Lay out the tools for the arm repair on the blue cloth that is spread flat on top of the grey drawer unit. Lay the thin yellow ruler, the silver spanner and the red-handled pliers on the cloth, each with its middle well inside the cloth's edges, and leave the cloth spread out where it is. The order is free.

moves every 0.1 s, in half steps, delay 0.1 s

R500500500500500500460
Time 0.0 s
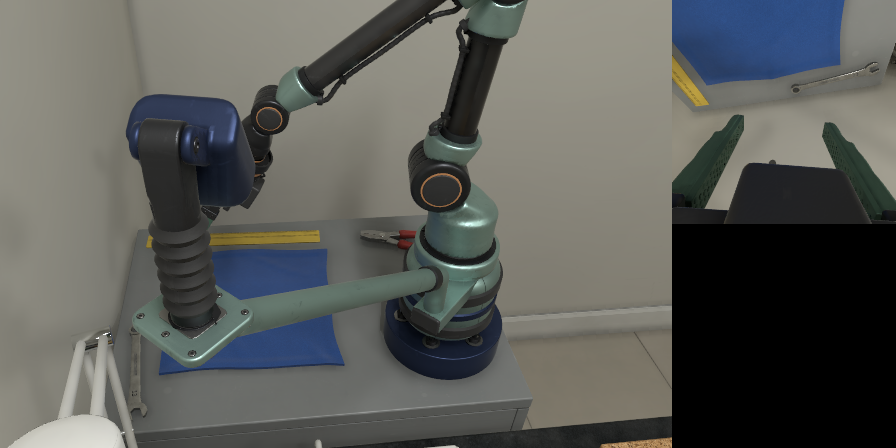C538 R452639418450587502485493401080

R496504496496506498460
R489510489490516497460
R482520478479530494481
R475530468471544491500
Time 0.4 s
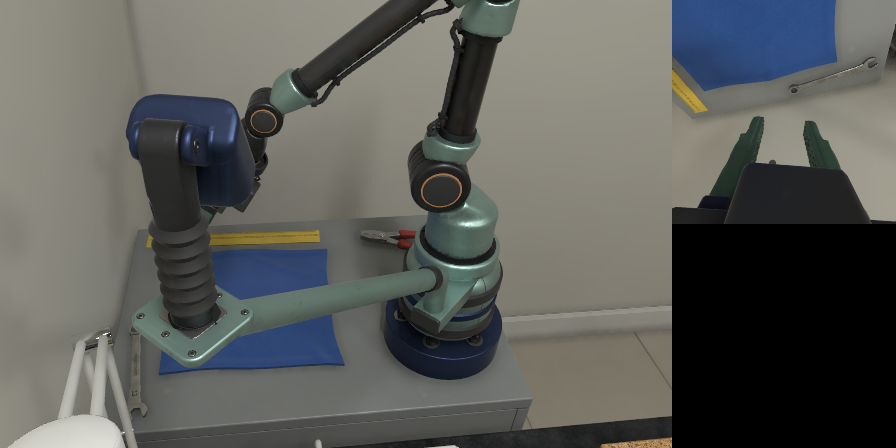C538 R451641416451587501478489403034

R468538461467554487500
R466544455465560487500
R465548451467564487500
R467554449467566487500
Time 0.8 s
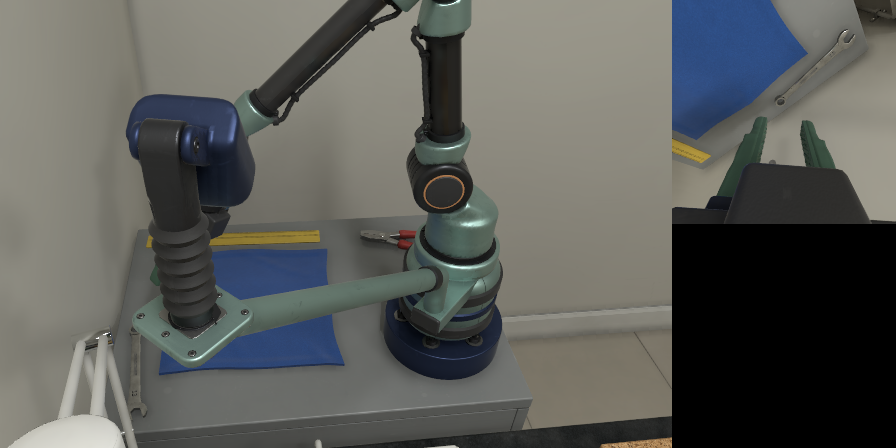C538 R444649408459591497441471425034

R469558449469564489500
R473560450473560493500
R478554458477548494500
R483542469484536498500
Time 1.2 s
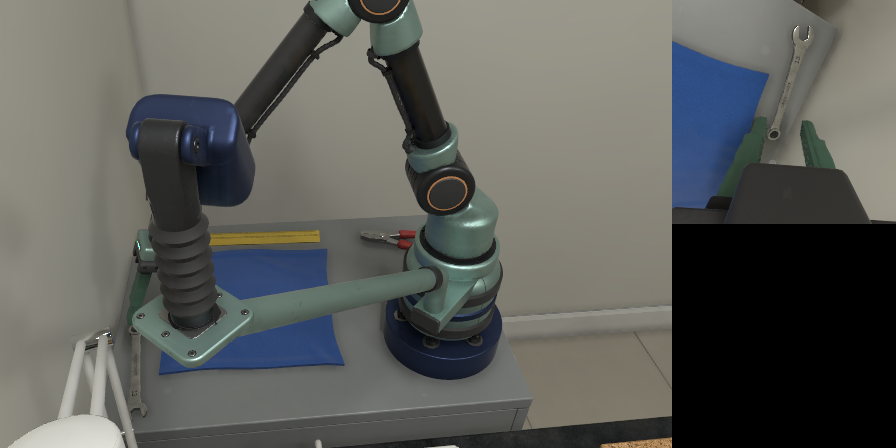C538 R437661398465593495413465464034

R490526481490520499500
R497510490496508500500
R500502496
hold
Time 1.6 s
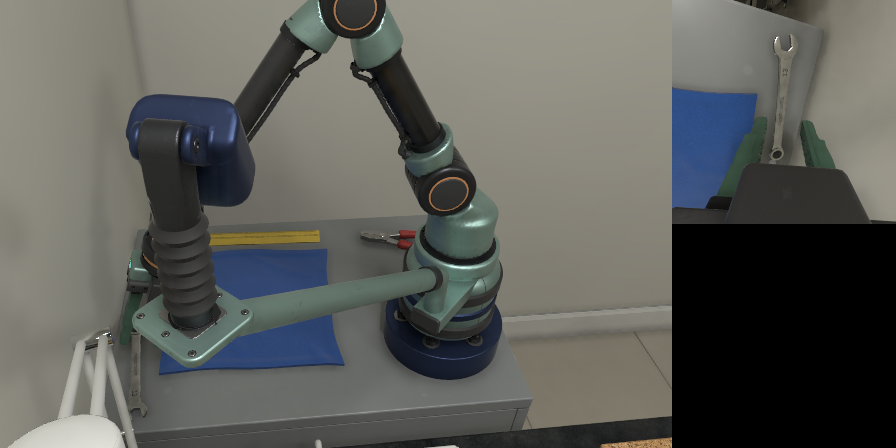C538 R436666395465593494409464478034

R500500500500500500496
R498504498501500494500
R494510497504498482500
R487528495505498469500
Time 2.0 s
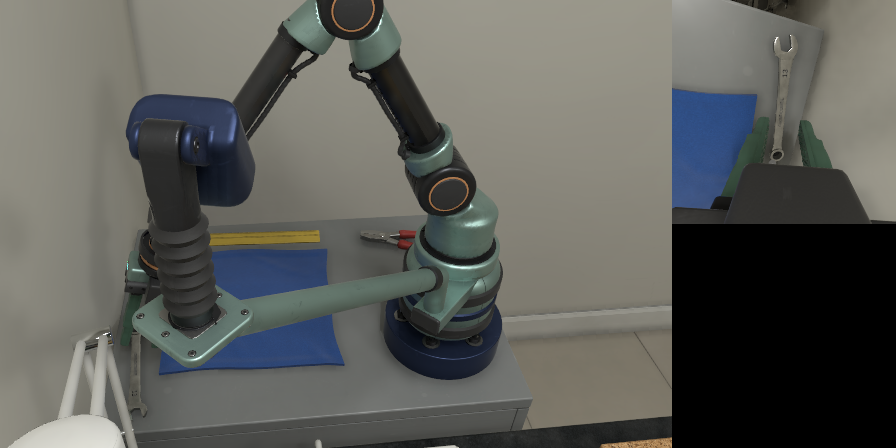C538 R435666395466594494409465478030

R481548494507498463500
R484556496505500469500
R490554497
R496540498
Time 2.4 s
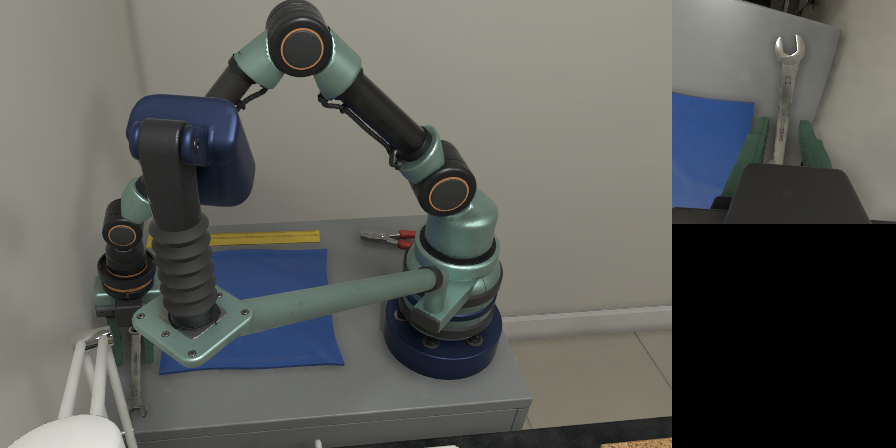C538 R432676394489599498404489476030

R498524500500500500500
R498508500
hold
hold
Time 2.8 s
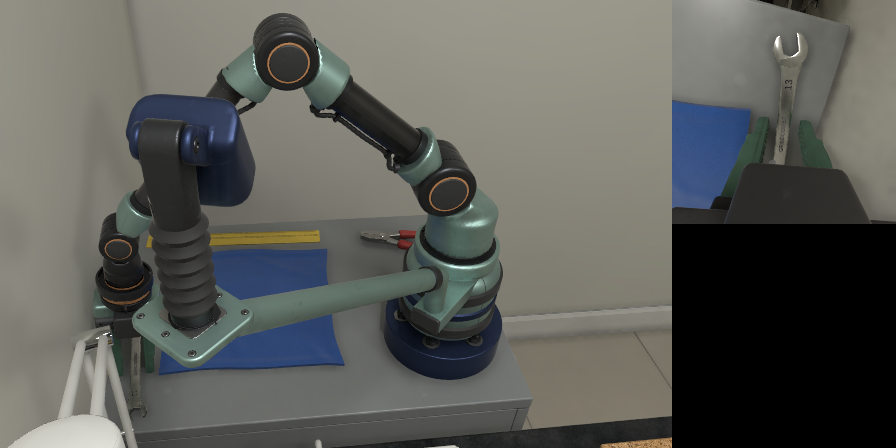C538 R432679394490600498403490476030

R498504500500500502470
R498502500
hold
hold
hold
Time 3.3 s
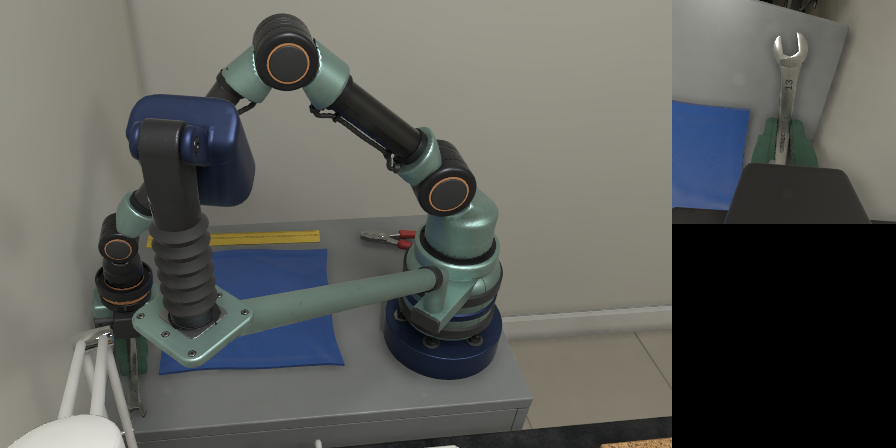C538 R431680394490599498403490476012

R500498500
R500482500
R500466500
R500456500
R500458502
R500474500
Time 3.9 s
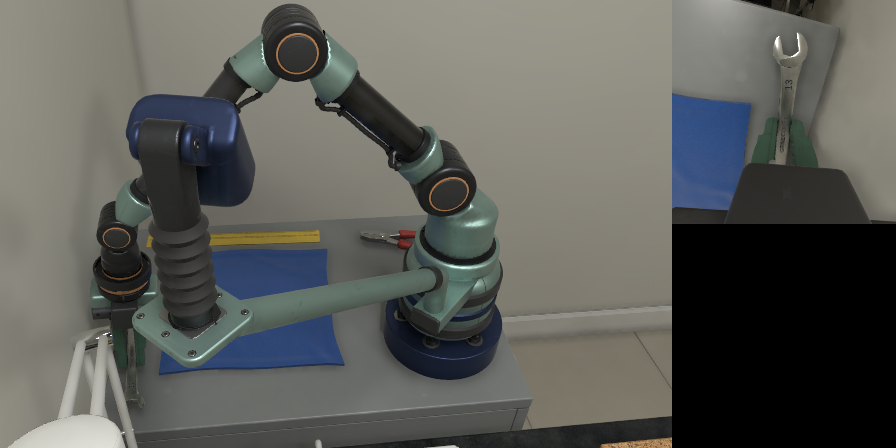C538 R431674394490599498404489476012

hold
R500500500
hold
R500498504
R504492520500506500500
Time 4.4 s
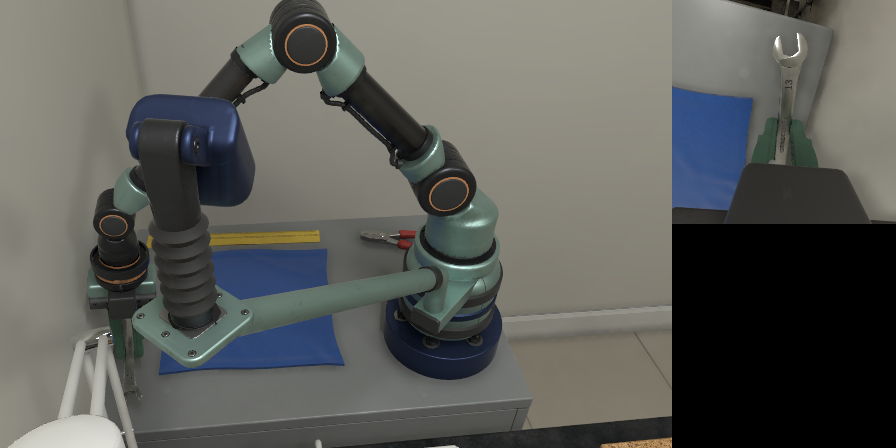C538 R432671394490599498403490476012

R510488539500516500500
R518484567498528500500
R529484590498536500500
R536488601498542500500
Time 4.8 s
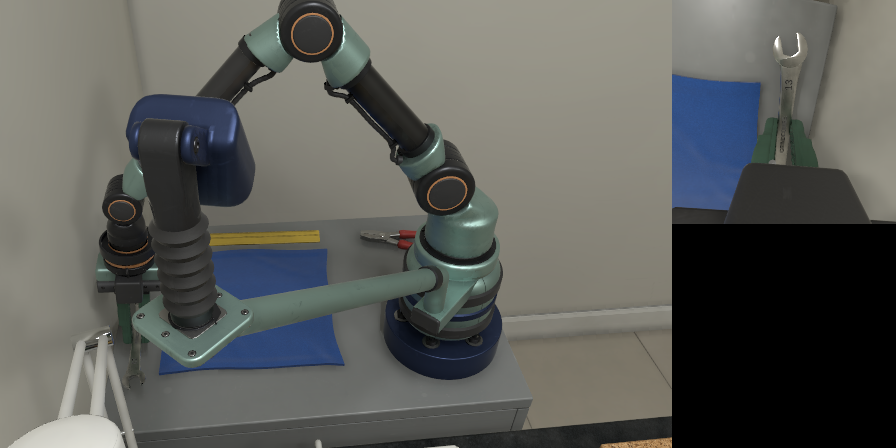C538 R434669401489599499402489486012

R544494602498544498500
R550498602498544498500
R556500601498546498500
R559508597498546498500
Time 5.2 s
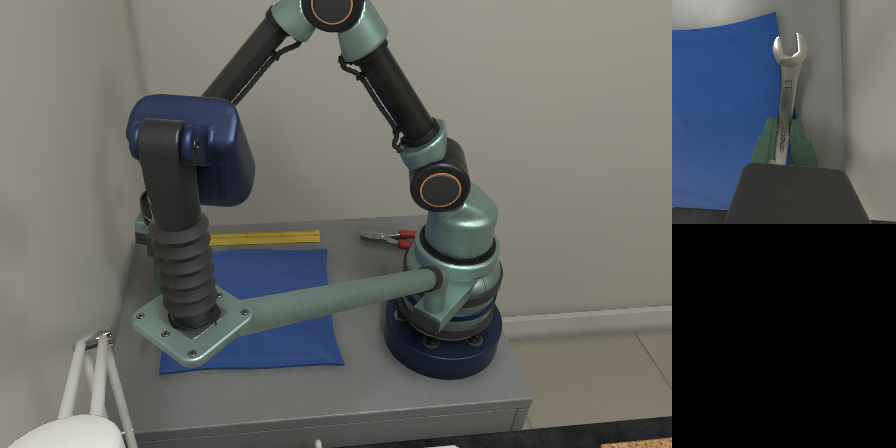C538 R442667422489599501402489517012

R560518587498544500500
R548536562498532500500
R527550534500518500500
R511546513
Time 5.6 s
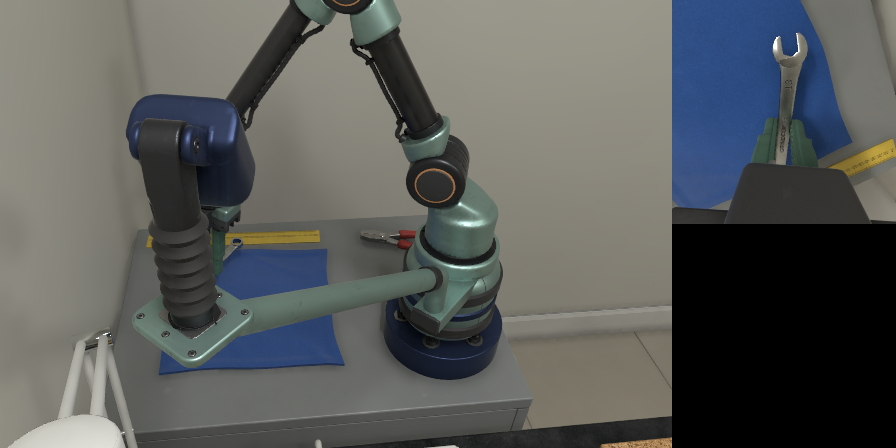C538 R454671439490599503411490545012

R502530504500502500500
R500514502
hold
hold
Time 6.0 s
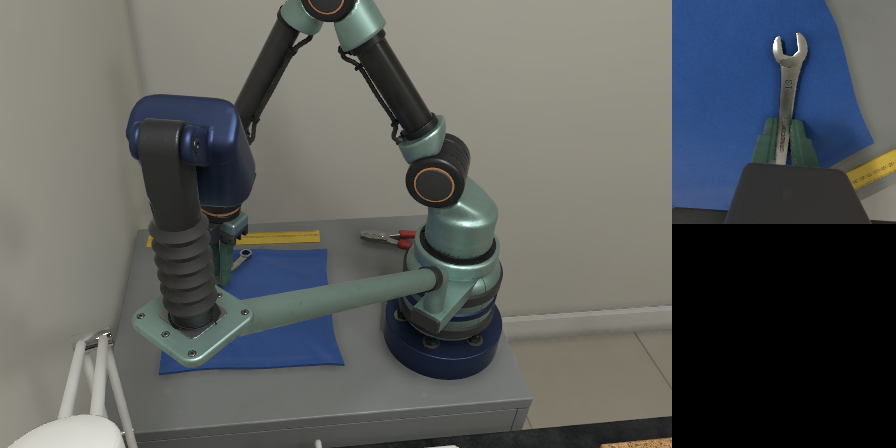C538 R455678440490599503413490548012

hold
R500500498500500500515
R500500498500500500513
hold
hold
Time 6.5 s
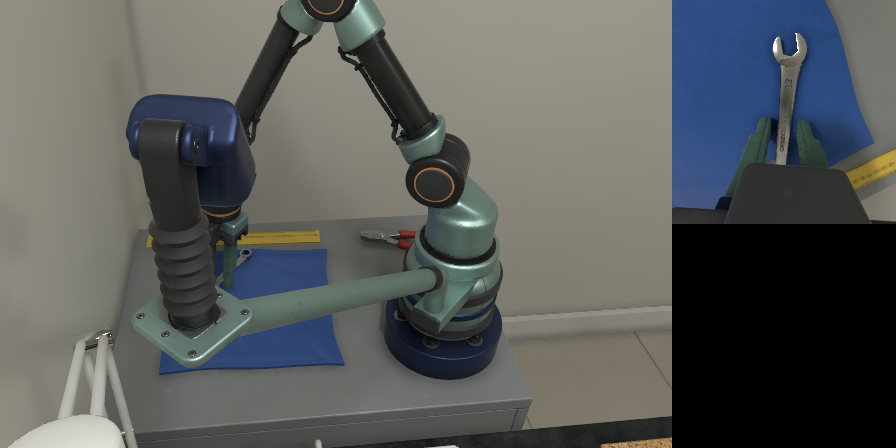C538 R455678440490599503413490548027

hold
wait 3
R500482500
R498462502500502500500
R497436512501510506500
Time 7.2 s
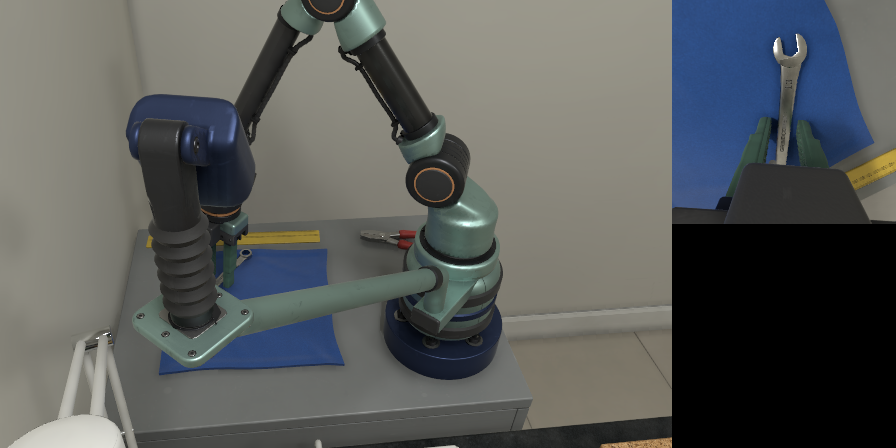C538 R455677440490599503413490548025

R496426524501522512500
R494440545502542520500
R494466563500558526500
R499490574498570524500
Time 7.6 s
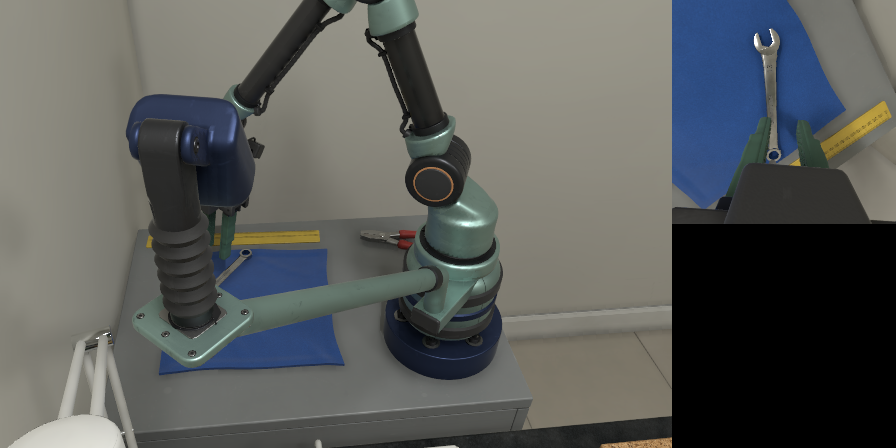C538 R455665444485599505419485557025

R504504580494572519500
R510512579491570511500
R513512573489564507500
R514510559490552503500
